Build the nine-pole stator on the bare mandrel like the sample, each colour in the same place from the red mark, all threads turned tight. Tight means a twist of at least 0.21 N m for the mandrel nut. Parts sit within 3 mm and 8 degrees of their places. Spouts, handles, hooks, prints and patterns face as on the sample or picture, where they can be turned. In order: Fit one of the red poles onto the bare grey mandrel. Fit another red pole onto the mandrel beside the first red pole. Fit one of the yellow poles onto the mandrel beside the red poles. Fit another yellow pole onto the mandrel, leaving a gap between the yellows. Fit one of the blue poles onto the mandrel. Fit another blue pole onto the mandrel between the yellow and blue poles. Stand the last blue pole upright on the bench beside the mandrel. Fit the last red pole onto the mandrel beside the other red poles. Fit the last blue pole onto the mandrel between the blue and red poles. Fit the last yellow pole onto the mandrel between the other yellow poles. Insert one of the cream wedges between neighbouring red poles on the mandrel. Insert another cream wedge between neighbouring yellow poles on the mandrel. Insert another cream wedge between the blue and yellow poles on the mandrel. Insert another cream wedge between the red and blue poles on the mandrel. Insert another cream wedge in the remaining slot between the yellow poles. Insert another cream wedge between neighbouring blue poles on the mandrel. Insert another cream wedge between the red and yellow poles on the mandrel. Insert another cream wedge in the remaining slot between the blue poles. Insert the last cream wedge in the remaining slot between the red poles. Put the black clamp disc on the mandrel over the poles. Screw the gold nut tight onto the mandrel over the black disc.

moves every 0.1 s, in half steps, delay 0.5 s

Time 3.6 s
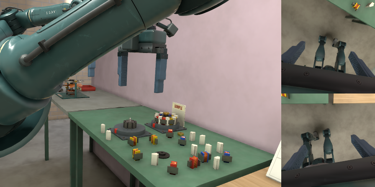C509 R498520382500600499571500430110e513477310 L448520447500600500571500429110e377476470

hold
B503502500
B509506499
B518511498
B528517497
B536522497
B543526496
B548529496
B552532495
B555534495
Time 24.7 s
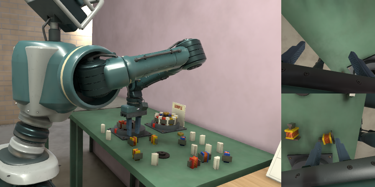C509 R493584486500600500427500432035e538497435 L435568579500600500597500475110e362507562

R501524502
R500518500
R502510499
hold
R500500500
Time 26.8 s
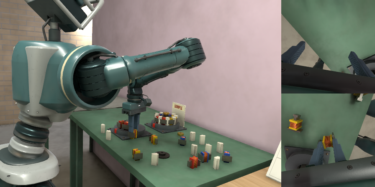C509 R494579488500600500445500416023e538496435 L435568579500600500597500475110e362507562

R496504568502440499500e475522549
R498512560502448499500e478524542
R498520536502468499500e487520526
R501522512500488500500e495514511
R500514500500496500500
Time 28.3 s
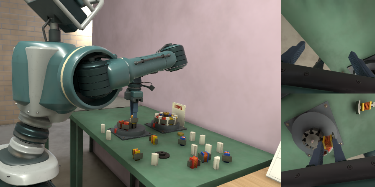C509 R492573518500600500538500408023e528501454 L435568579500600500597500475110e362508562

R500518500
R500520500
R500518500
R500514500
R500508500
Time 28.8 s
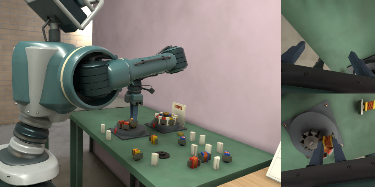C509 R492577518499600500538500408023e528503454 L435568579500600500597500475110e362508562

R500502500
hold
hold
R500500500500500500512
hold
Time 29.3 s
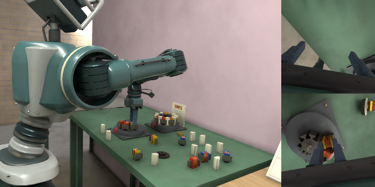C509 R492582518499600500538500408023e528506455 L435568579500600500597500475110e362508562

hold
hold
hold
hold
R500484500
R505470497
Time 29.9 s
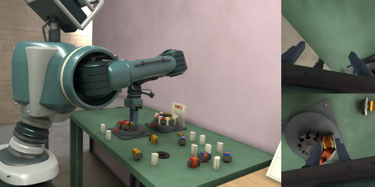C509 R492582518499600500538501408035e528506455 L435568579500600500597500475110e362508562

R529472475
R555484450500502500500
R577494429500504500500
R585502422e547492409
R578516426497502499500
R564528441497502499500
R538538464
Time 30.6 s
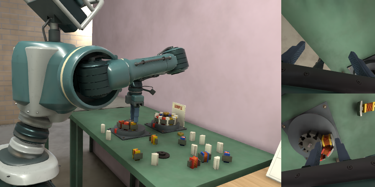C509 R495577515500600500538501408035e530503452 L435568579500600500597500475110e361508562

R515536487499502498500
R503520498
R500506500
hold
R500500500
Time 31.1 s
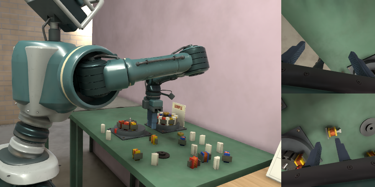C509 R515579497500600500536500407035e541503430 L435568579500600500597500475110e362507562

R500502500
R499512503
R499522503500498500500
R499522503
R501516502
R500508500
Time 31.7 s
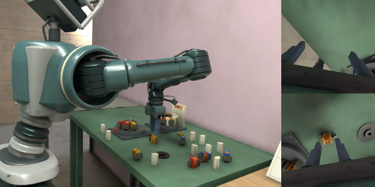C509 R517584495500600500535500406035e542506429 L435568579500600500597500475110e362507562

hold
hold
R500500500501500502465
hold
R500500500500500500500
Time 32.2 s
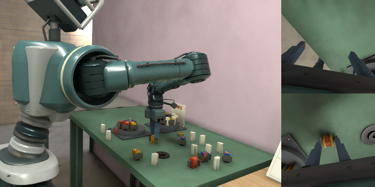C509 R517589496500600500536500407035e542508430 L435568579500600500597500475110e362507562

hold
hold
hold
R500482500500510500500
R499464503500522500500
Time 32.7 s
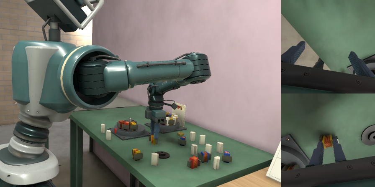C509 R517589495500600500536500407024e542508430 L435568579500600500597500475110e362507562

R495446511500542500500e494466502
R489438520500560500500e490460510
R484440533500570500500e484466526
R479450544502572499500e479470536
R474462554502570499500
R472472561503570501500
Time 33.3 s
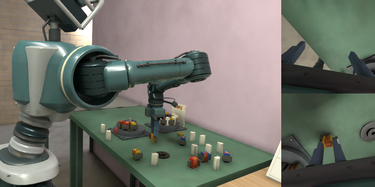C509 R517585496500600500528500404023e542506429 L435568579500600500597500475110e362507562

R470482562503570501500
R468488563501572502500
R468494563500570500500
R468498563502570499500e456498560
R470504562502570499500e452498557
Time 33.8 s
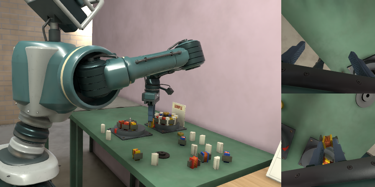C509 R512571505500600500467500406023e537498437 L435568579500600500597500475110e362507562

R474510557503564501500
R482518537503542501500
R493524515502520499500
R499516503
hold
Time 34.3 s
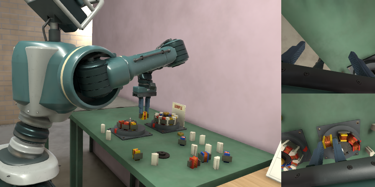C509 R503569523500600499415500447023e527497454 L435568579500600500597500475110e362507562

R500498500500500500500
hold
R500500500
R500506500498500501500
R498514501497498502500
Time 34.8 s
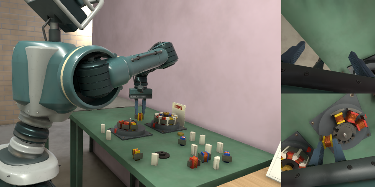C509 R499573531500600500402500479023e520499462 L435568579500600500597500475110e362507562

R498516501497498502500
R498514501
R500512500
R500514500
R500518500
R500522500
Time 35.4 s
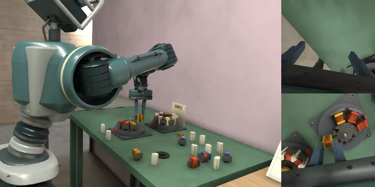C509 R499575531499600498403499478023e520500462 L435568579500600500597500475110e362507562

R500520500
R500514500
hold
hold
hold
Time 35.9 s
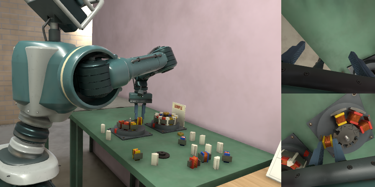C509 R499579531499600498402498478023e520503463 L435568579500600500597500475110e362507562

hold
R499502498500500500512
hold
hold
hold
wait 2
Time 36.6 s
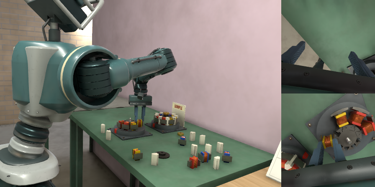C509 R499582531499600498402499478023e520505464 L435568579500600500597500475110e362507562

R500484500
R505472497
R523474474
R546484446
R564492424500498500500
R573496413
